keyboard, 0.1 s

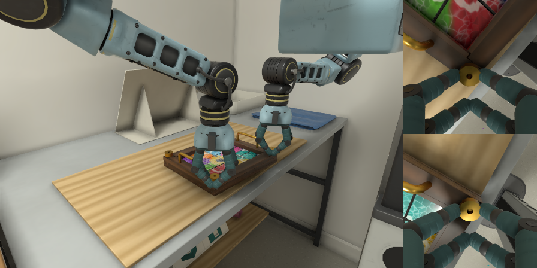R 201 277 627, 0 100 0, 95 0 -30, 17, tips 18 -16 130, 19 17 131, -19 5 127, -19 -5 127. L 25 277 466, 0 100 0, 99 0 -17, 18, tips 19 16 131, 19 -17 131, -19 -5 127, -19 6 127. Base. Camera 332, 0 34 94, 100 1 0

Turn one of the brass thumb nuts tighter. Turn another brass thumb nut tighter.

R> e1 x15 thumb 0 -1 1 index -1 1 1 middle 0 1 1 ring 0 -1 1 L> f1 e1 x15 thumb 0 1 1 middle 0 -1 1
